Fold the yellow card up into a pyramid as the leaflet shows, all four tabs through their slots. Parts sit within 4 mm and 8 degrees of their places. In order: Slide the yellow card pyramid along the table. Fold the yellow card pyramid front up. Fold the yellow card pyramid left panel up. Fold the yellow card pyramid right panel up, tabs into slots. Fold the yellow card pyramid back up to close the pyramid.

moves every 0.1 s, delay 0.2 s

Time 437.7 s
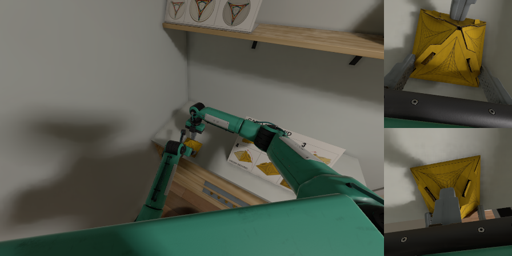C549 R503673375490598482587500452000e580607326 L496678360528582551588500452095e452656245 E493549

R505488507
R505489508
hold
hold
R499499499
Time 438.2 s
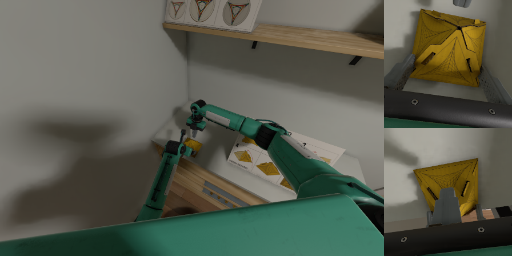C549 R505670377490598482587500452000e580606327 L496678360528582551588500452095e452656245 E493549

L500501500501500500515
hold
hold
hold
R501497498500500500540 L500498498
R507489496500500500540 L498494495
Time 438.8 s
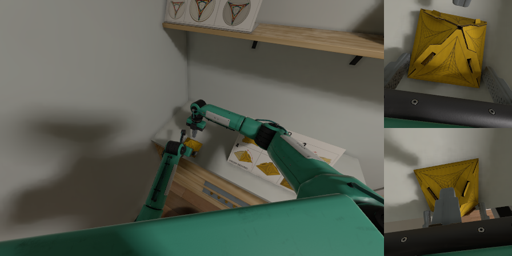C549 R504670377490598482588500452000e580606327 L496679360528581551588500452110e452656245 E493549

R515480494501499500540 L496489492e505500496
R523475490504497499540 L493482488e505500493
R528477486507494497540 L491478485e501501493
R530482483510491496540 L488477483e501501490
R529487482513488496526 L486478483501500499500e503501488
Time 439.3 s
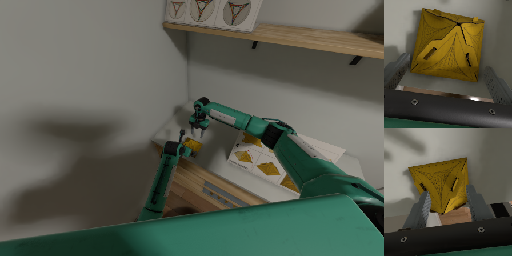C549 R510663375491598484588501453064e588603326 L494675357528581551588500452110e454656242 E493549

R529489482514488496500 L485479483502500498500
R529490483513488495500 L485480483503500498500
R529490483513488495500 L484480483503500499500e501501486
R527490483513488495500 L483481484502500499500e503501487
R523491484511490496500 L485484485502500499500e506500488
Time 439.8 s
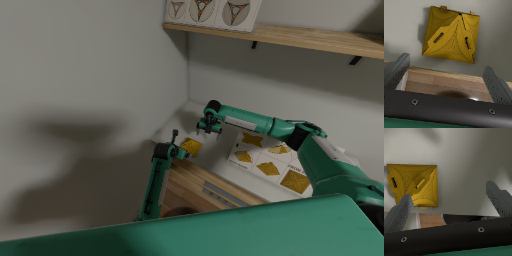C549 R526656367499600506596502472110e608598320 L487663349530579554588500452110e453657235 E493549

R518492488509493497500 L487487487502500499500e504500490
R510496493505496498500 L492492492e502500495
hold
hold
hold
